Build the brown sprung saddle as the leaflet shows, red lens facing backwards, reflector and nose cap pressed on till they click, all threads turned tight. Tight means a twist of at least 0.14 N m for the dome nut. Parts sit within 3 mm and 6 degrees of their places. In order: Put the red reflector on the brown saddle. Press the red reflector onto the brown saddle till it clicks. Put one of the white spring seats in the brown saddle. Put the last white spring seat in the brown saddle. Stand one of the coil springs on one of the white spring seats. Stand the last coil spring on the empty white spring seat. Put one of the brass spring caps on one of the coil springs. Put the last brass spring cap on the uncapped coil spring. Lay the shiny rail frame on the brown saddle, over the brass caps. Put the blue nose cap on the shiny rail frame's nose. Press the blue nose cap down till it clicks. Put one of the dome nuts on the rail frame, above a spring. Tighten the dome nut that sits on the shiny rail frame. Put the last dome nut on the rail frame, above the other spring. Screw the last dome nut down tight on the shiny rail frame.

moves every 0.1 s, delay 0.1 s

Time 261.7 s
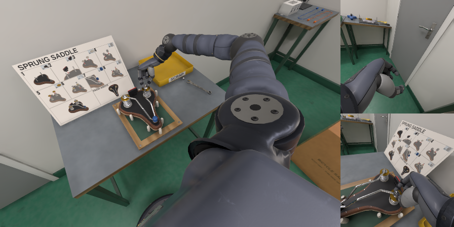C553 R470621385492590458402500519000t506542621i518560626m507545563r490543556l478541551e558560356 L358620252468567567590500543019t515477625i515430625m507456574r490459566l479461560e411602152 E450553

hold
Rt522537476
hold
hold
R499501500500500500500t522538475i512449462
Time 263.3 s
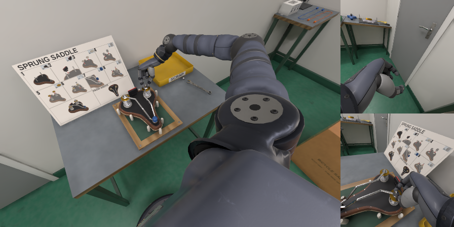C554 R470621384491590457402499519000t506540621i517559626m507545563r490543556l478541551e558560356 L358620251468567567590500543019t515477625i515430625m507456574r490459566l479461560e411602152 E450553

Rt501498500i500505500
Rt502496500i500505500m500500501r500500501
Rt506491502i499505499m500499505r500499502l501498503
Rt509490503i498502499m500498507r500498506l500498505
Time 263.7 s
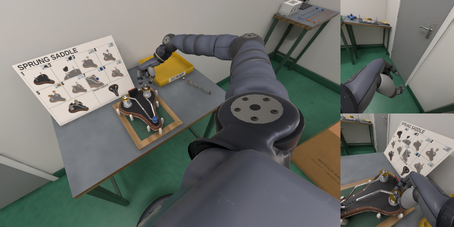C554 R470621385491590458402499519005t508535622i517565626m507545564r490542557l479541552e558560356 L358620251468567567590500543019t515477625i515430625m507456574r490459566l479461560e411602152 E450553

Rm500498508r500499504l500499504
Rt504497501m500500506l500500502
Ri499499500m500500502r500498503l500500502
Rm500500502r500498504
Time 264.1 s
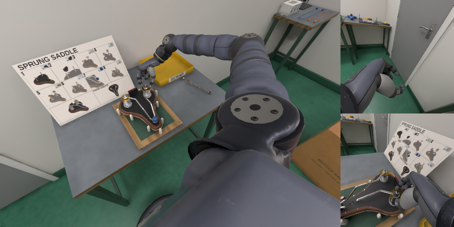C554 R470621384491590458402499519012t515528624i515566625m507543572r490541562l478540556e558560356 L358620251468567567590500543019t515477625i515430625m507456574r490459566l479461560e411602152 E450553

Rm499500502
Rr500500502l501500502
Rr500501501
R501497501r500501501
R503485507501501499500l500500501
